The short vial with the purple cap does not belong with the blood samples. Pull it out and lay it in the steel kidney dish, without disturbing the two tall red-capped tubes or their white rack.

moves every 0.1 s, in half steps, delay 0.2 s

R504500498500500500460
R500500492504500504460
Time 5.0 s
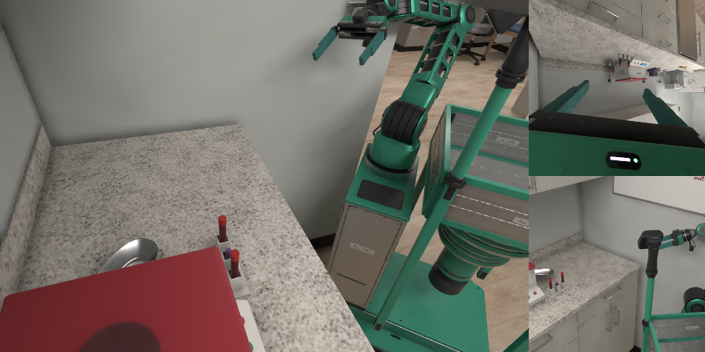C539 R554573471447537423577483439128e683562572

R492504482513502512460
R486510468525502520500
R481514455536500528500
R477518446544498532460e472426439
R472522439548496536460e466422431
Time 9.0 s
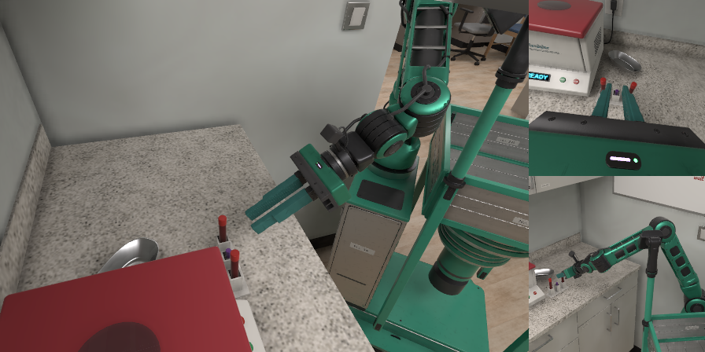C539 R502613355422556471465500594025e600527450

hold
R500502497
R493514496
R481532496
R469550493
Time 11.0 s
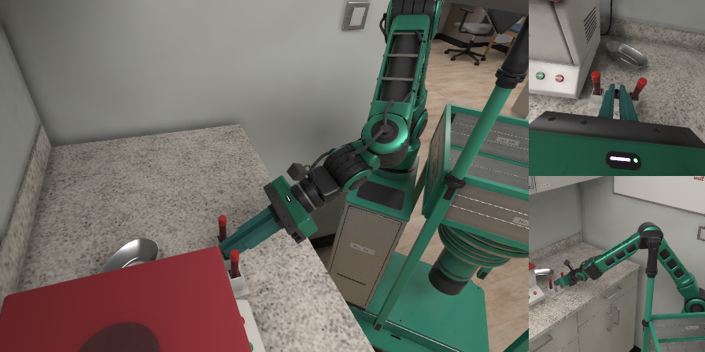C539 R490630352422556471465500594011e589536442

R500444497
R497438497
R488444495497502497500
R464454491484514488500
R446470488471526476500
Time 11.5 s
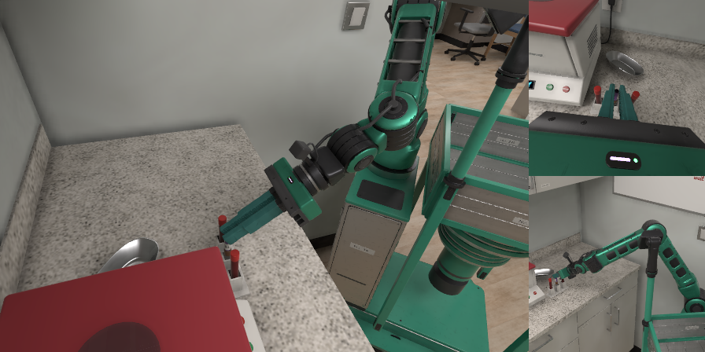C539 R489616351422556471466501594011e592532446

R437486491462532470500
R443494494459534470500
R445502495461534469500
R445506495459534468500
R443510499458534469500
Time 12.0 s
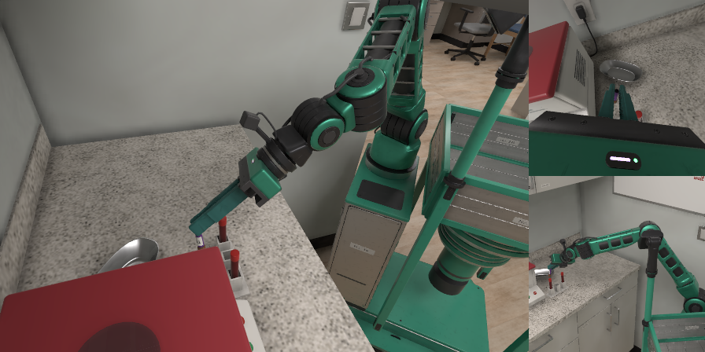C539 R474613349431567472499538593011e581538445

R448514498458534469500
R448516498458534469500
R448520498458534469500
R452522499461532469500
R452526499461532469500
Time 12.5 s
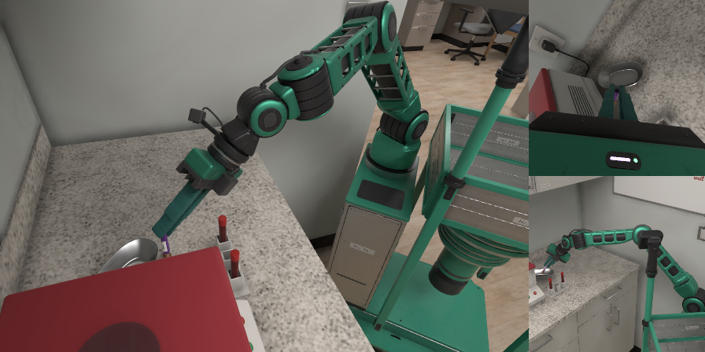C539 R458617349442574466542563565011e565548447

R456532497465530473500
R462536497472522480500
R474532498483512489500
R489522500493504496500
R500512497
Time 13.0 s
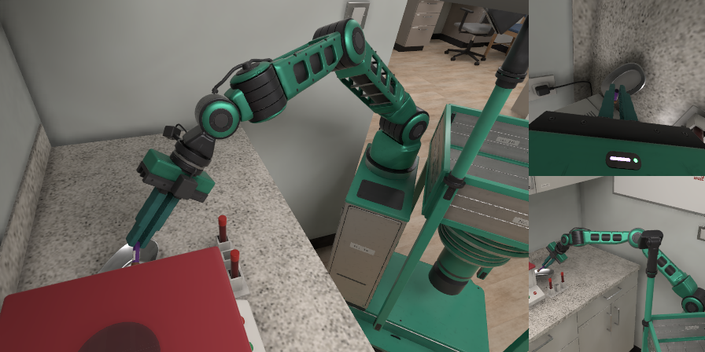C539 R447626349449575458568565533011e552558451

R500506500
hold
hold
R498510496
R493522490
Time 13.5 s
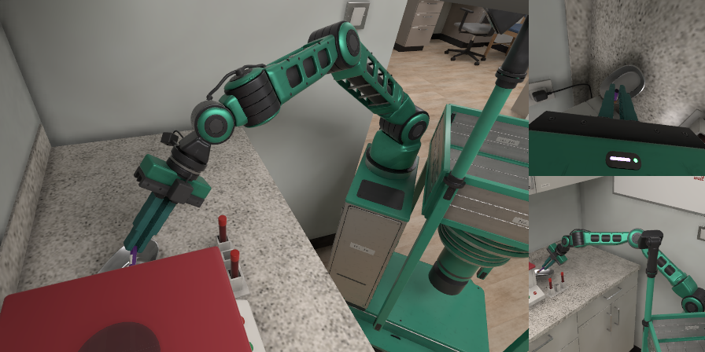C539 R446628349450575457569565533011e551559451

R490536488
R488542486
R490538488
R494528492
R497516494
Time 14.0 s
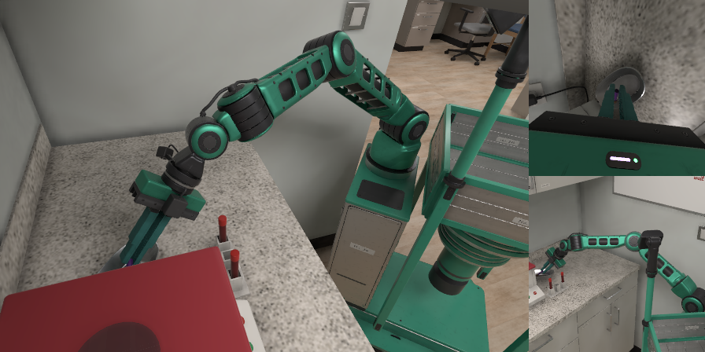C539 R443637346450575457569565533011e548565448

R498510496500502500512
hold
R503500500
hold
hold
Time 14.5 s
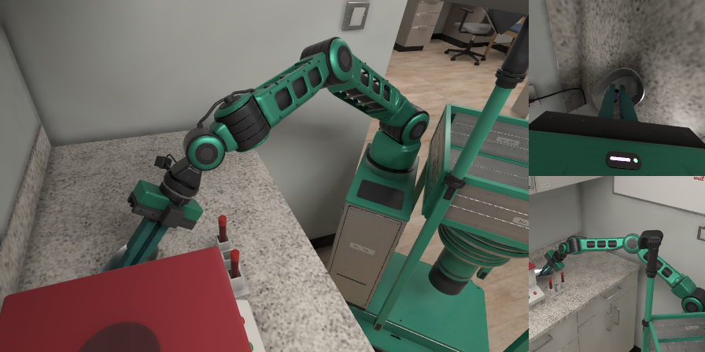C539 R442640345450575458569565532023e547567447

hold
hold
R506488503
R509474505
R516458509
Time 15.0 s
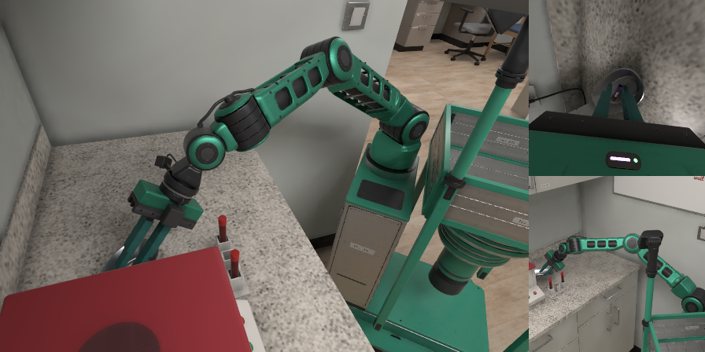C539 R443639346450575458569565532023e547566447

R522448515
R528434520
R531432523
R538430527
R538436527500500500537
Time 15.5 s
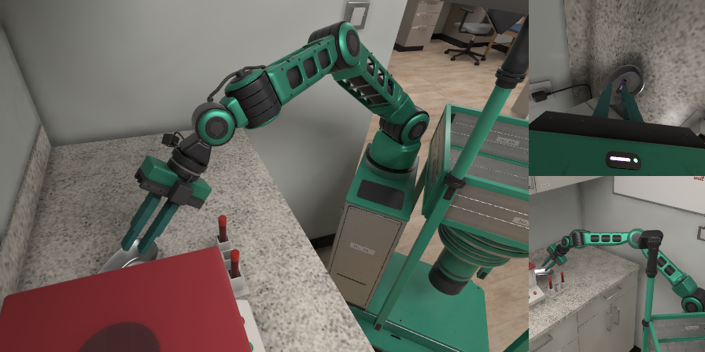C539 R448624350449575457569565532023e552556453

R532450524
R522468518
R513484507
hold
R503500500
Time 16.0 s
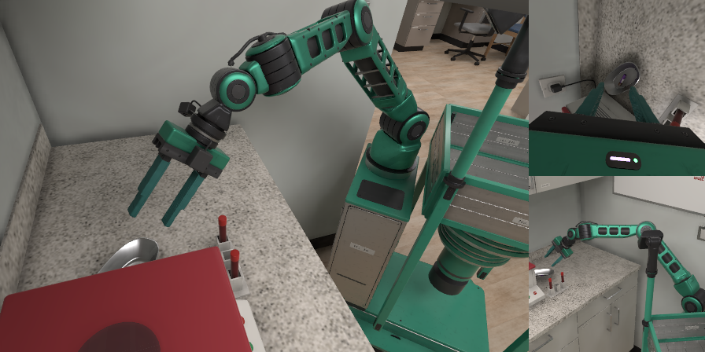C539 R455613356449575457569565532060e558547460

hold
hold
hold
hold
hold
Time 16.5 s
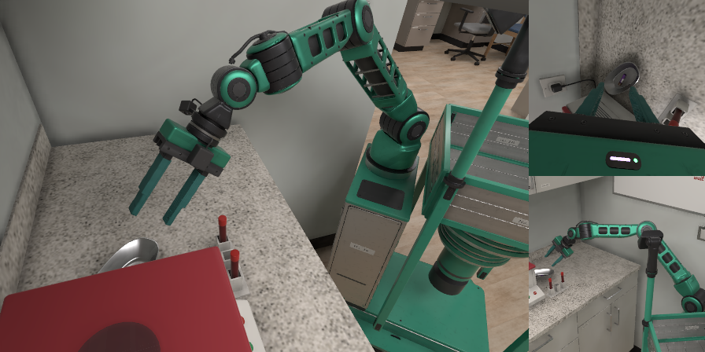C539 R455613356449575457569565532060e558547460

hold
hold
hold
hold
hold
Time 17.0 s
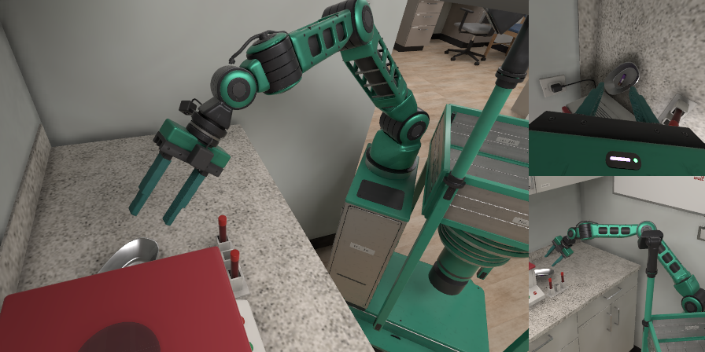C539 R455613356449575457569565532060e558547460

hold
hold
hold
hold
hold
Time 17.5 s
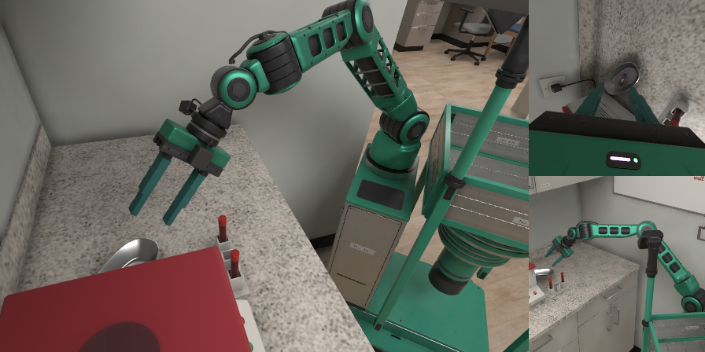C539 R455613356449575457569565532060e558547460

hold
hold
hold
hold
hold
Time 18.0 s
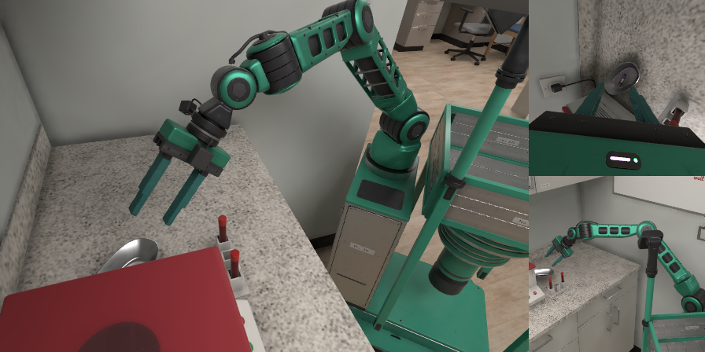C539 R455613356449575457569565532060e558547460

done
